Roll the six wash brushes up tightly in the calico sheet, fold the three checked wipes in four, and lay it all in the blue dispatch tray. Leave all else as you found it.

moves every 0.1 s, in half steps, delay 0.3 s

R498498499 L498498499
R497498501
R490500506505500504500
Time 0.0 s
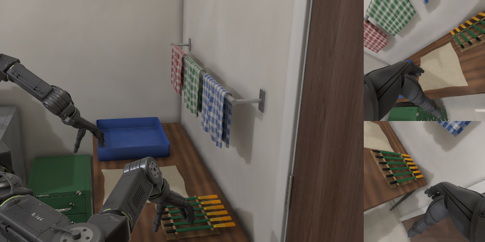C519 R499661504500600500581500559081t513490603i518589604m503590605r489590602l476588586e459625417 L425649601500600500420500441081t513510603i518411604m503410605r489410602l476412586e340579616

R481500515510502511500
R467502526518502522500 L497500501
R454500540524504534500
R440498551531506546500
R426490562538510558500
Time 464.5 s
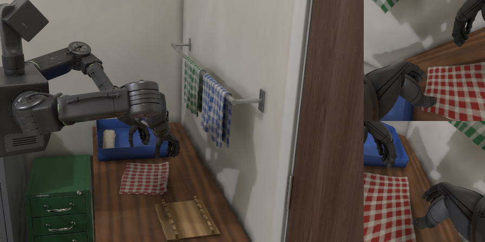C519 R488665624484599502565509576050t513508604i518570605m503570605r489570602l477573592e477586538 L463665652501599484419491442050t513492604i518429605m503430605r490429602l477427591e397588697

R494526522505460498500e506538512 L480524473505460498500e549502457
R496526522505458498500 L478526472505458498500e553494450
R496526522506458496500 L478526472505458498500e554488444
R496526522506458496500 L478526472505458498500e554490439
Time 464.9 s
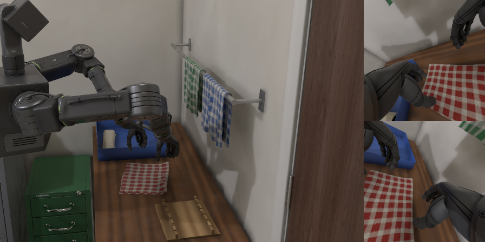C519 R488668627485599501552507585050t513508604i518570605m503570605r489570602l477573592e477589539 L461668649504599486429493430050t513492604i518429605m503429605r490429602l477427591e401590695

R493526523506456496500 L478526472505458498500e554490435
R493526523505456498500 L480526473505456498500e554492430
R494528522505458498500 L480528473505458498500e551486422
R495530520506460496500 L481528475505460498500e546490422
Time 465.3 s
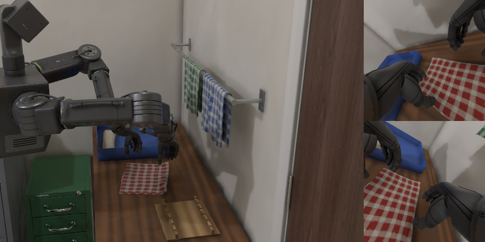C519 R488673631486599500530504595050t513508604i518570605m503570605r489570602l477573592e478595541 L458673645508599490448496415050t513492604i518429605m503429605r490429602l477427591e410589686

R493532519506464496500 L481530475505464498500e540496426
R490534515506468496500 L484532479505468498500e535506432
R489538513505474498500 L486536482505474498500e530516443
R489540508505480498500 L489538486505480498500e524524454
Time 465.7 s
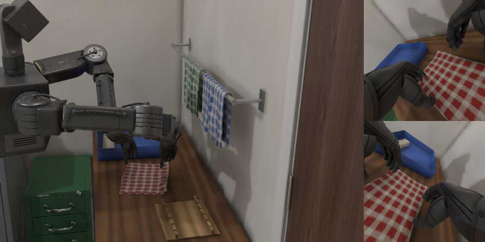C519 R487678634487599500507501600050t513508604i518570605m503570605r489570602l477573592e478604544 L455678640511599495470499405050t513492604i518429605m503429605r490429602l477427591e418587674

R490538506504484500500 L492538489504486500500e519528465
R491534505504490500500 L495536493
R495530502503494499500 L497530496502494501500
R496524500 L498524499
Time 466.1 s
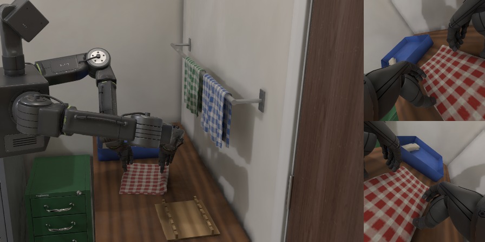C519 R486684636488599501492498600050t513508604i518570605m503570605r489570602l477573592e477612547 L453684638512599500484502401050t513492604i518429605m503429605r490429602l477427591e423589664

R497518501 L498516499
R497512501 L498512499
hold
L497502501
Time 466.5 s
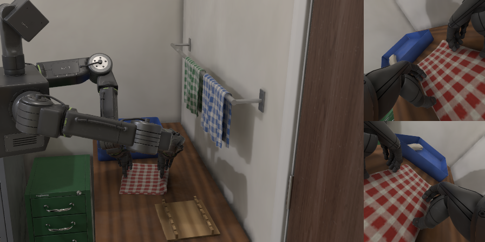C519 R486689637488599502488496599050t513508604i518570605m503570605r489570602l477573592e476617548 L453689637512599502488503401050t513492604i518429605m503429605r490429602l477427591e425593661

hold
hold
hold
R498500499 L499500502
R496506498 L500506500
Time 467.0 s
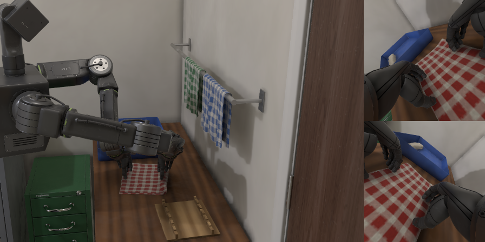C519 R486690637488599502488496599050t513508604i518570605m503570605r489570602l477573592e476619548 L453690637512599502488503401050t513492604i518429605m503429605r490429602l477427591e426594661

R496512500 L500514500
R496518500 L500518500
R496520500 L500520500
R496516500 L500516500
R496512500 L500512500
L499510502
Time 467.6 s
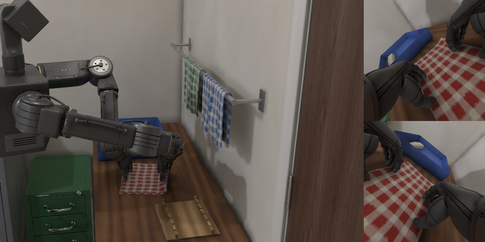C519 R485692637488599502488496599050t513508604i518570605m503570605r489570602l477573592e476620548 L453692637512599502488503401050t513492604i518429605m503429605r490429602l477427591e426596660

R498508499 L499506502
R498506499t502501501
R498504499t501504501i500497500m500498500r501497500l500498500 L500504500t500496500i500504500m500503500r500503500l500504500
Ri499499500m500500501r501494500l500494500 Lt500495500i500505500m500505500r500505500l500505500
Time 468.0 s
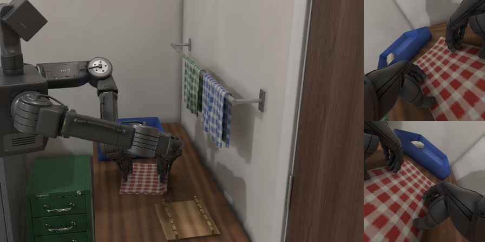C519 R485693637488599502488497599050t511508604i518570605m503570605r489570602l477573592e475621549 L453693637512599501488503401050t513492604i518429605m503429605r490429602l477427591e426597660

Rt501509500i499497500m500499500 Lt500499500i500501500m500502500r500505500
Rt501513499i500495500m500498500 Lt500493500i500502500r500505500l500503500
R498504499t501514499i500495500m500497500 Lt501489500i500504500m500501500l500503500
Rt501513499i500494500m500496500r500497500l500497500 Lt501486499i500506500m500502500
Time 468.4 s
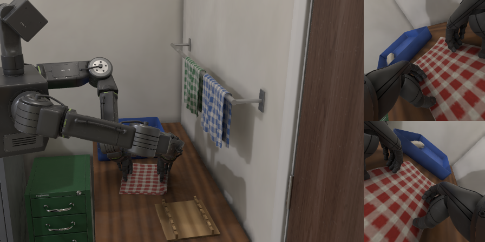C519 R485693637488599501488497599049t512508605i518568605m504570605r490568602l477570592e475620549 L453693637512599501488503401047t512491604i518432605m503431605r490431602l477431592e426597661

Rt501510498i500494499m500494499r500496500l500495500 Lt501487499i500505500m500504500r500502500l500502500
Rt500508498i500494499m500493499r500495500l500494500 L498502504t500489499i500505500m500505500r500503500l500503500
Rt500506499i500495500m500494500r500495500l499495500 L497502501t500492499i500505499m500506500r500505500l500504500
Ri500497500m500495500r500496500 Lt500494499i500505499m500506500r500505500l500505500
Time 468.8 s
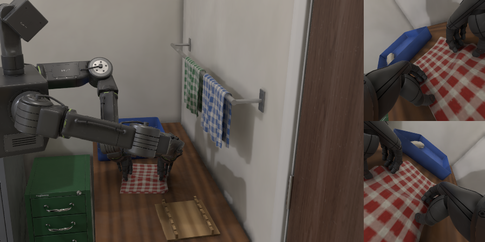C519 R485693637488599502488497599033t513520604i517563605m504568605r490564602l477566592e475621549 L454693637512599501488503401038t513485604i518436605m503432605r490436602l477435591e426597660

R496502498t500503500i500497500r500496500l500497500 L498504499t500495499i500505499m500506500r500505500l500505500
R496504498t500504499i500496499m500496500r500496500l500496500 Lt500496499
Rm500496500 Lt500496499i500503500m500504500r500503500l500503500
Rt500503499m500496500r500498500l500497500 Li500503500r500503500l500503500
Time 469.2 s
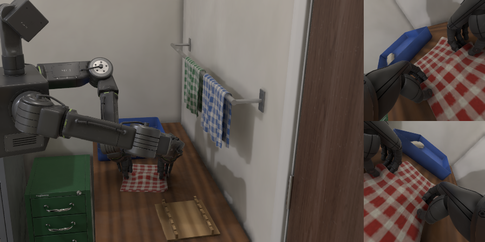C519 R485693637488599502488496599018t513528602i517556605m504561604r490558602l477559592e475621549 L454693637512599502488503401021t513474603i518443604m503437604r490441602l477439591e426597660

Ri500498500r500498500 L498504499t500497500m500503500
R498504499t500503500i500498500 Li500502500r500502500l500502500
Rm500498501l500499500 Lt500497500i500502500m500503501r500502500l500502500
Ri500498500r499499500l500499500 Li500503499m500503500r500502500l500502500
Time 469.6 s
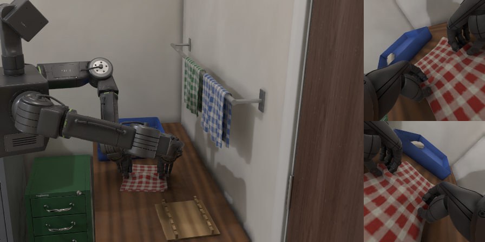C519 R485693637488599503488496599012t513531602i517553604m504557604r490554602l477555592e475621549 L454693637512599502488504401012t513469602i518447604m503442604r490446602l477444591e426597660

Rm500497500r499498500l500498500 L498506499i500502500r500503500l500502500
Rt500501500m500497500r500498500l500498500 Lt500501500i500501500l499502500
Rt500499500i500499500r500498500 Lt499503501i500499501m500501501
Rt500498501i500500501m500499501l500499500 L499504497t499504501
Rt500499500 Lt499503501l500501500
Rt500504499i500497499m500497500l500499500 Lt500497499i500503499m500502500r500501500
Rt500506498i500496498m500496500r500499500 Lt500495499i500504499
Rl500499500
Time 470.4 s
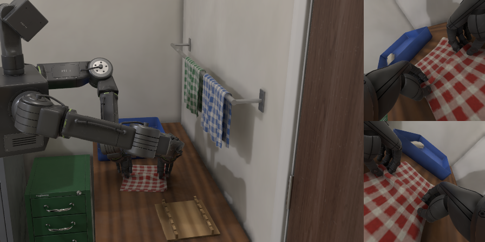C519 R485693637488599503488496599011t513530603i517552605m504555604r489550602l477552592e475621549 L454693637512599502488504401010t513469603i518448605m503445604r490450602l477448591e426597660

Ri500497499 Lt500496499m500502501
L498506499t500496499i499503499m500503501r500501500l500501500
hold
Lt500495498r500501500l500501500
R499504497 L498504499i500503499m500503500l500501500
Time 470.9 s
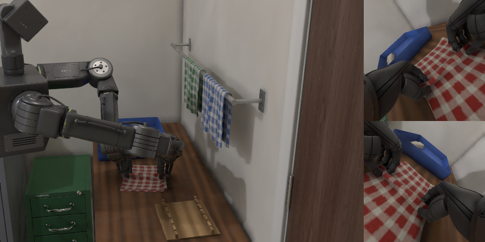C519 R485693637488599503488496599008t513531602i518550604m504554604r489549602l477551592e475621549 L454693637512599502488504401006t514467602i517450604m503446604r490451602l477449591e426597660

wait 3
L498506499
Rt500505499
hold
hold
R499506497t500506498i500497499r500499500l500499500
hold
hold
R499504497 L497504496
R499502497 L497502496
R499498497 L497498496
R497492496497500501500 L496492498498500499500
R497486496 L496486498
R496480498i500496500m500498500 L496480498496500498500r499501500
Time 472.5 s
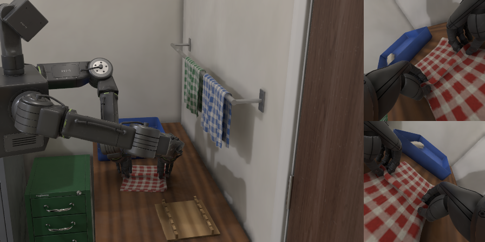C519 R485693637488599502488496599007t514532603i518550604m504554605r489548602l477550592e475621549 L454693637512599502488504401005t514466602i517451604m503447604r490452602l477450591e426597660

R498478499498500499500r500499500l500499500 L496478498l500501500
R497478501t500504499m500498500 L496478500r500501500
R498476499496500500500t500505499i499496499r500498500l500499500 L496476500
R498474499l500499500 L497474501498502499500
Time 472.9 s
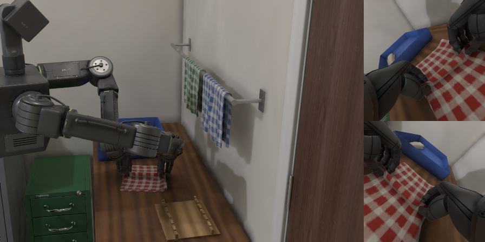C519 R485691637488599501488497599003t514534602i518549605m504551604r489548602l477550592e476620548 L454691637512599501488503401003t514466602i517451604m503449604r489452602l477450591e425596661

R498470499496500500500t500506498i499495498m500498499r500498500l500498500 L497470501496502498500
R498466499m500497499 L496466500496502500500e491472514
R498460499496502500500 L497462501496500500500e492458503
R498458499496502500500 L497458501496502500500i500503499e491454500
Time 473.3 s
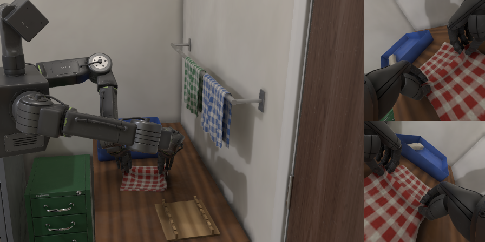C519 R485687637488599500488499599003t514535603i517549605m504550605r489547602l477548592e476617548 L453687637512599500487502401003t514466602i517451604m503449604r490453602l477451591e425593662

R498456499496502500500 L497456501496502500500e489448499
R498456499496502500500 L497456501496502500500e487452505
R498456499494502499500 L496456503496502500500e485456508
R498456499494502499500 L496456503496502500500
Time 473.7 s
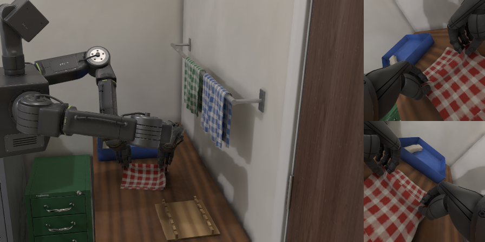C519 R485681637488599497489501599002t514535603i517549605m504550604r489546602l477547592e477613547 L453681637513599497486499401003t514465602i517451604m503449604r490453602l477451591e423587664

R497454501 L496456503495502502500
R497454501496502500500e502466505 L496456503495502502500
R496456500496504500500e502468505 L497458505494504499500
R496456500493506501500 L497458507494506499500
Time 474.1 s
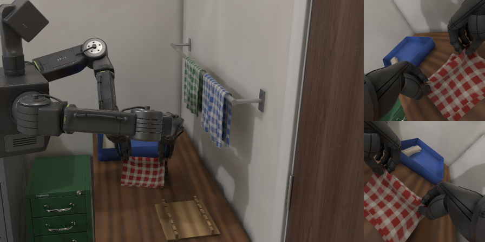C519 R485674636488599494490504599002t514535603i517549605m504550604r489546602l477547592e478608547 L453674637513599495485496401003t514465602i518451604m503449604r490453602l477451591e421579665

R491458500493510501500 L493460514494510499500
R489458504495514502500 L490458520495514502500
R486460506496518500500 L490460526495518502500
R483460507495522502500 L488460530495522502500
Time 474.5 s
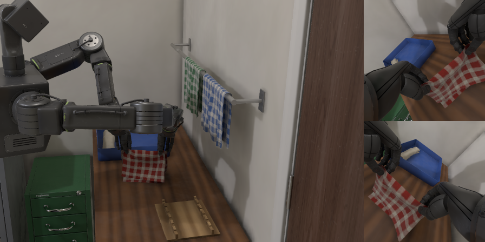C519 R485667636487599492493507599002t514535603i517549605m504550604r489546602l477547592e478602547 L453667638512599491483493402003t514465602i518451604m503449604r490453602l477451591e417574668

R481460507493524501500 L486460533496524500500
R481460507493524501500 L486462533494524499500
R482464505496522500500e495456511 L487464532494522499500
R485468504496520500500 L489468528495520502500
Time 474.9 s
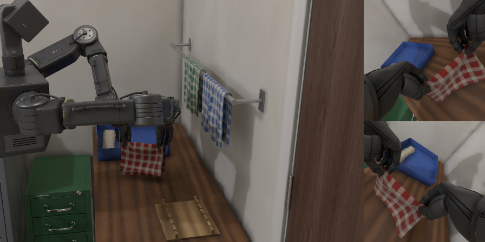C519 R483660637486598490503510599002t514535603i517549605m504550604r489546602l477547592e478596547 L452660642510599487473490404003t514465602i517451604m503449604r490453602l477451591e411569674

R488476503497516501500 L492476521497516501500
R492482503497510501500 L493482514497510501500
R495490502497506501500
hold
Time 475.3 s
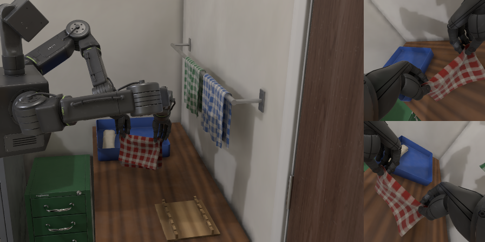C519 R480655638484598489515513598002t513534603i517549605m504550604r489546602l477547592e477589548 L450655647508598482461487409003t514465602i517451604m503449604r490453602l477451591e403565682

hold
hold
hold
hold
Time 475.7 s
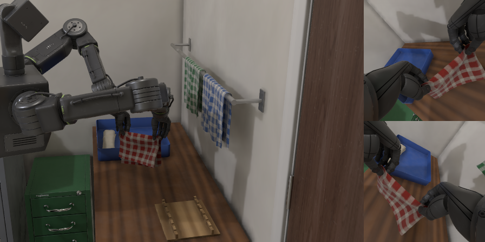C519 R480653639483598488519515597002t513534603i517549605m504550604r489546602l477547592e477587549 L449653648507598481458486410003t514465602i517451604m503449604r490453602l477451591e399564685

hold
hold
hold
hold
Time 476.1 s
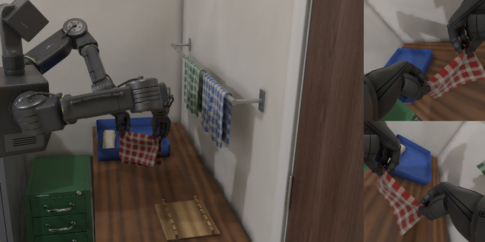C519 R480653639483598488519515597002t513534603i517549605m504550604r489546602l477547592e477587549 L449653648507598481458486410003t514465602i517451604m503449604r490453602l477451591e399564685

hold
hold
hold
hold
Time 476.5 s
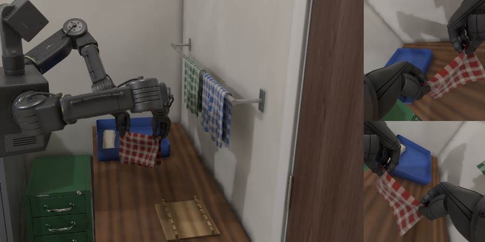C519 R480653639483598488519515597002t513534603i517549605m504550604r489546602l477547592e477587549 L449653648507598481458486410003t514465602i517451604m503449604r490453602l477451591e399564685

hold
hold
hold
hold
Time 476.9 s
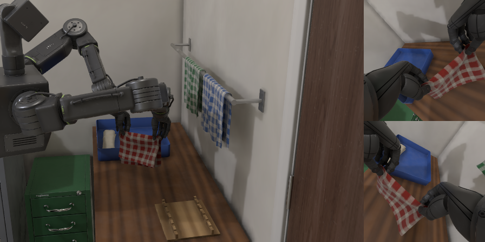C519 R480653639483598488519515597002t513534603i517549605m504550604r489546602l477547592e477587549 L449653648507598481458486410003t514465602i517451604m503449604r490453602l477451591e399564685

hold
hold
hold
hold
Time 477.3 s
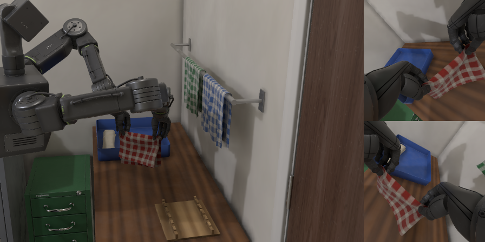C519 R480653639483598488519515597002t513534603i517549605m504550604r489546602l477547592e477587549 L449653648507598481458486410003t514465602i517451604m503449604r490453602l477451591e399564685

hold
hold
hold
hold
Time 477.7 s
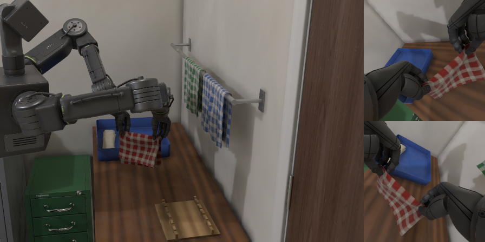C519 R480653639483598488519515597002t513534603i517549605m504550604r489546602l477547592e477587549 L449653648507598481458486410003t514465602i517451604m503449604r490453602l477451591e399564685

R493498501500504500500 L497498505500504500500
R489496504500508500500 L495496511500510500500
R478492509500516500500 L491494524500518500500
R469490518500524500500 L487490536499526502500
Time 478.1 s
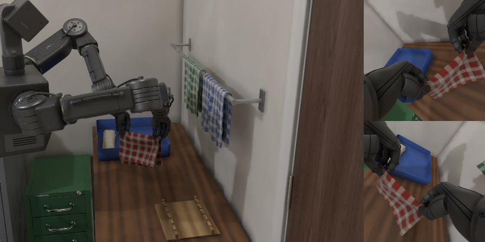C519 R480653639483598488519515597002t513534603i517549605m504550604r489546602l477547592e477587549 L449653648507598481458486410003t514465602i517451604m503449604r490453602l477451591e399564685

R457488524499534502500 L485488550499534502500e429518564
R450486529499540502500 L483486558499540502500t500496499e415536575
R448484530497542501500 L482486565497542501500e405548578
R445484531497544501500 L482484565497544501500e401552572
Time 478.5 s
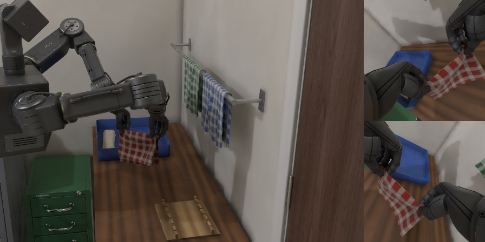C519 R477652640482598490528515595002t513534603i517548604m504550604r489546602l477547592e476584550 L448652652504598480449485415003t514465602i517451604m503449604r490453602l477451591e395564688

R445484531499544502500 L482484565499544502500m500501500e401552563
R446484529499544502500 L482484565499544502500e404554552
R446484529499544502500 L482484565499544502500i500504499e409556543
R448484530499544502500e479490552 L481484562499544502500m500501500e415554534
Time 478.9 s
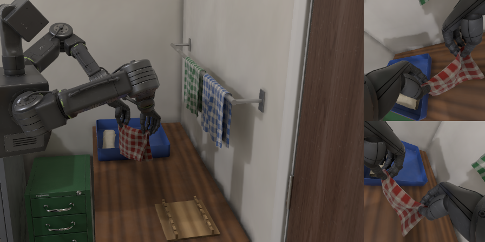C519 R468650646479598493550516585002t513534603i517548604m504550604r489546602l477547592e473576557 L445650663498598478430483430003t514465602i517451604m503449604r490453602l477451591e380570700

R445484531499546502500e479496552 L481484562499546502500e423550525
R445484531498546504500e476496555 L483484563499546502500t500495499r500501500l500501500
R446484529498544504500e467488560 L483486563499544502500m500501500
R447484528499544502500 L483484563499544502500m500502500
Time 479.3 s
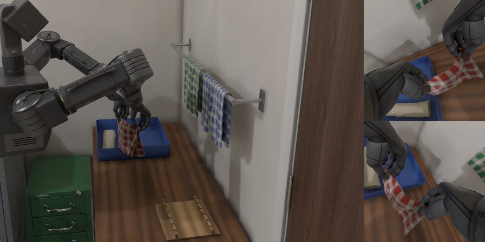C519 R460648651477597498569517570002t513535603i517548604m504550605r489546602l477547592e468571566 L442647674492597479416482450002t514465602i518451604m503449604r490453602l477451591e365579708

R451486528499540502500 L483484558500542500500i500505499r500501500l500501500
R456486523499536502500 L485486550500538500500t499495498
R465490517499528502500 L489488537500528500500t499494498m500502499r500501500l500501500
R477492511500520500500e485506526 L493492523499520502500i499506498r500502500l500501500
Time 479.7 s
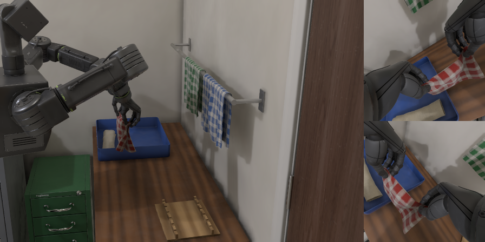C519 R451645657476597503584519550002t513535603i517548604m504550605r489546602l477547592e463569575 L439645684485597480406480472002t514465603i518451605m503450605r490453602l477452591e354584711

Re495510515 L497494512
hold
hold
Lm500502500
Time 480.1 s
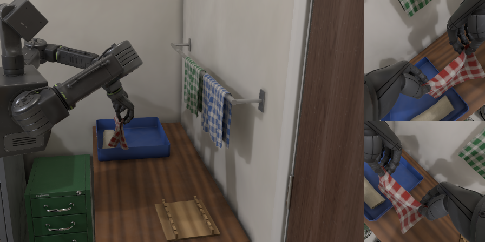C519 R446644660476597507591520536002t513534603i517548604m504550605r489546602l477547592e459568581 L438644691482597482403480488001t514465603i517451605m503451604r490455602l477453591e350587711

hold
Ll500501500
hold
hold
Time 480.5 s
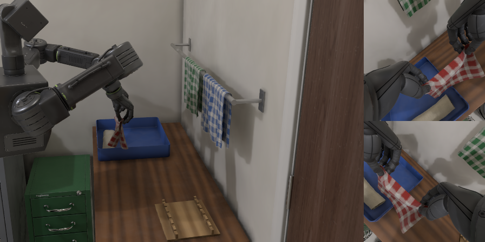C519 R445644660476597507591520535002t513534603i517548604m504550605r489546602l477547592e459569582 L438644691482597483403480489001t514465603i517451605m503451605r490455602l477453591e350587711

R501498494
hold
R501498494
hold
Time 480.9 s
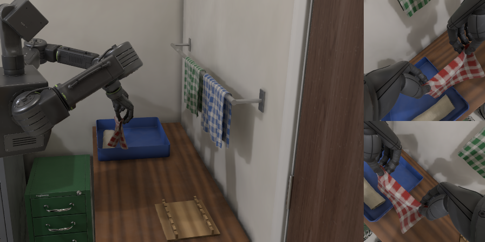C519 R445644660476597507591520535002t513534603i517548604m504550605r489546602l477547592e459569582 L438644691482597483403480489001t514465603i517451605m503452605r490455602l477454591e350587711

L499498497
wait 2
B503499504
B513495515
B526491529
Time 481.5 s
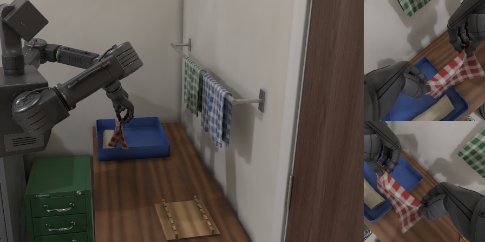C519 R446644660476597507591520535002t513534603i517548604m504550605r489546602l477547592e459569582 L438644691482597483403480489001t514465603i517451605m503452605r490455602l477454591e350587711

R505502498499500502500 B538487543
B545484551
B548483554
R499498497 B545485551
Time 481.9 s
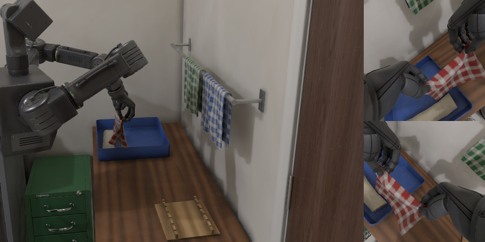C519 R447643665476597506589519541002t513534603i517548604m504550605r489546602l477547592e464569586 L438643696483597482403480483001t514465603i517451605m503452605r490455602l477454591e350587711

B538488544
B526491531
B513495515
hold
